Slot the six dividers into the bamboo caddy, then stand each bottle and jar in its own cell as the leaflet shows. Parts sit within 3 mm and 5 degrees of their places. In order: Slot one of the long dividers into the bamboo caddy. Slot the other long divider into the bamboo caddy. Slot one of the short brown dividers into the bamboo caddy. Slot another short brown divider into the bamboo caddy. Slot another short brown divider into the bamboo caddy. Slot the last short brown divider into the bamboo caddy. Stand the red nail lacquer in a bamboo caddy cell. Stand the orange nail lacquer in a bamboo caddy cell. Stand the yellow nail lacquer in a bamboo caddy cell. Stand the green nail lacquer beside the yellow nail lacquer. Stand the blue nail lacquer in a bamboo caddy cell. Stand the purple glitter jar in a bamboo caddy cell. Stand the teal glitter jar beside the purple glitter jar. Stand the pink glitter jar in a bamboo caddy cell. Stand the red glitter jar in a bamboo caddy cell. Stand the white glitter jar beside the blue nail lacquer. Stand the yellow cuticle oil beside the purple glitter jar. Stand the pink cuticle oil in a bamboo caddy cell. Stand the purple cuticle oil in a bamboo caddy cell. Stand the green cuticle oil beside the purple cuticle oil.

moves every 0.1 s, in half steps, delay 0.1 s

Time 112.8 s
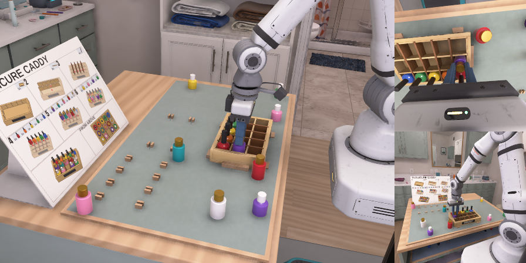C530 R536636469501600500473500404020e599510476

R500506500
R500504500
hold
hold
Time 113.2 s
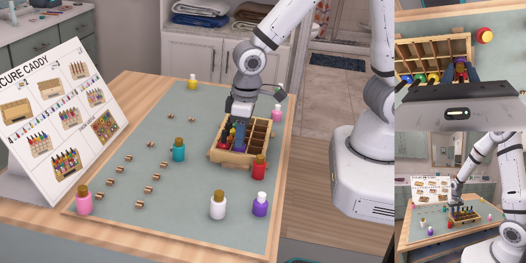C530 R536637470501600500473500404031e598510476

hold
R500476500
R496450499
R478430500
R455430499500500500510
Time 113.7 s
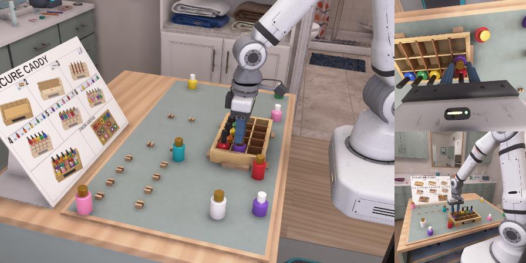C530 R536631470501600500473500404031e602509476

R426452499
R410480498
R400506499
R400522499
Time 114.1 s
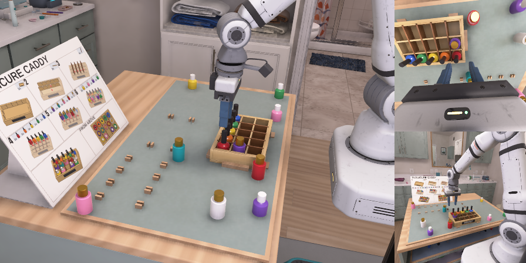C530 R523621469501600500473500404041e598510476

R405530499
R407534499
R426536499
R450536500
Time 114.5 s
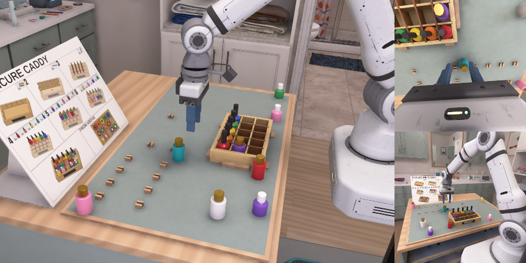C530 R502626469501600500473500404041e581519475

R477524499
hold
hold
hold
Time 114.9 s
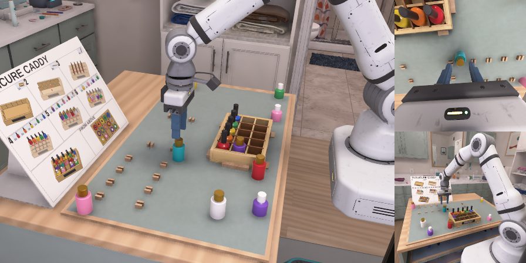C530 R496631469501600500473500404041e574523475

hold
R500516500
R500530500
R500536500
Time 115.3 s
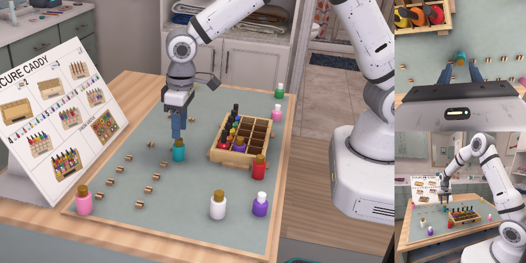C530 R496631469501600500473500404041e574523475

R500534500500500500489
R502526501
R500518500
hold
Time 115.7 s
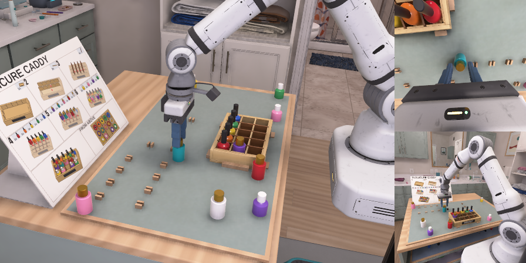C530 R496638469501600500473500404033e571526475

hold
R502502501500500500469
hold
R500502500
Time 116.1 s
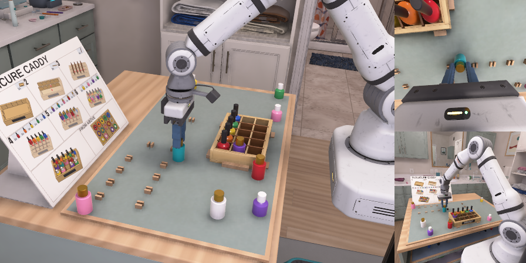C530 R496639469501600500473500404022e570526475

hold
hold
hold
R500470500
R502436501
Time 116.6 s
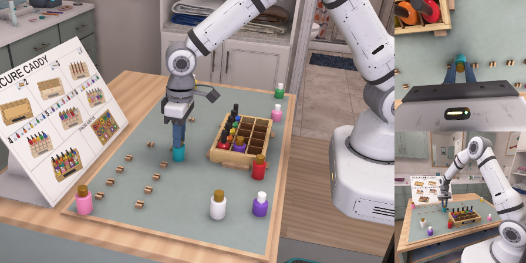C530 R496638469501600500473500404020e570526475

R515406503
R532400507
R556406513
R578424520
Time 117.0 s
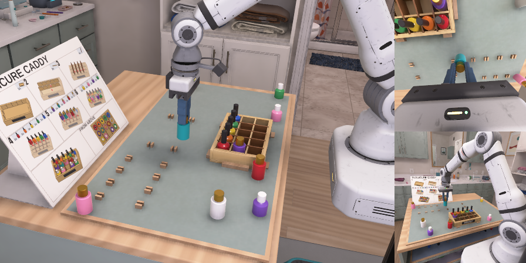C530 R500619470500600500474500404020e580519476

R596444525
R607462527
R612480526
R612500526
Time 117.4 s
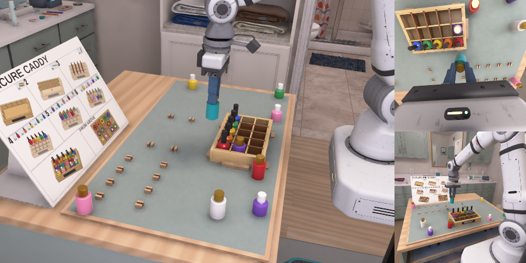C530 R520608475500600500473500404020e600509478

R596536525
R573568520
R541578510
R517568504
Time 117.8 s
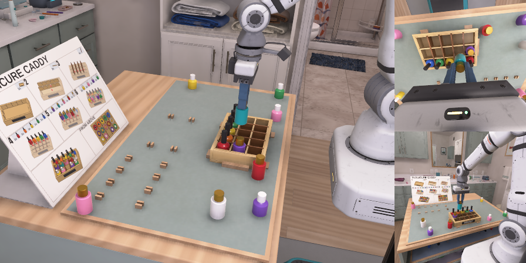C530 R538616479501600500473500404020e614506479

R503540502
R502516501
hold
hold
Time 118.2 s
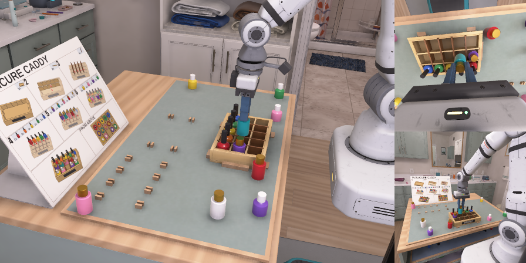C530 R539623480501600500473500404020e611506480

R500524500
R500546500
R500556500
R500550500
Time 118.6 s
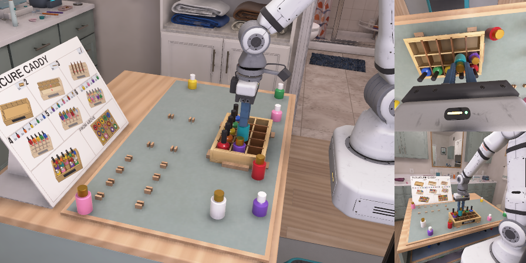C530 R539629480501600500473500404020e608507480

R502538501
R500528500
R500518500
R500512500500500500511
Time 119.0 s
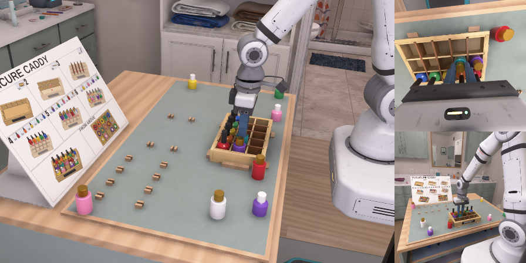C530 R539636480501600500473500404020e602509480

hold
hold
hold
hold
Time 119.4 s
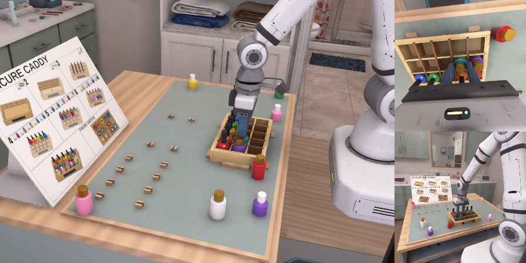C530 R539636480501600500473500404031e601509480

hold
R500472500501500503500
R496442499501500506500
R483418489502498508500
R467416478503496507510
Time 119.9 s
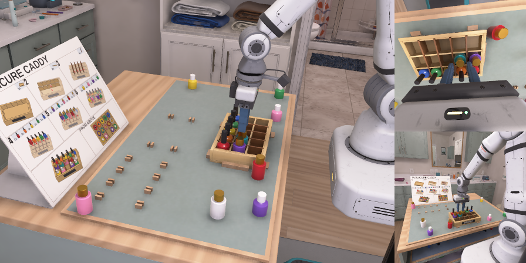C530 R539628480498600500474500404031e606508480

R442432461503494507500
R424456448503492507500
R411480439500492507500
R408496437500494507500
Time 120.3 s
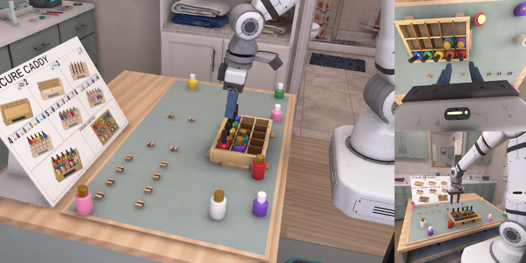C530 R526616471493600502478501402041e609507478

R408508437500494507500
R408514437502492508500
R408516437502492508500
R408516437500494507500
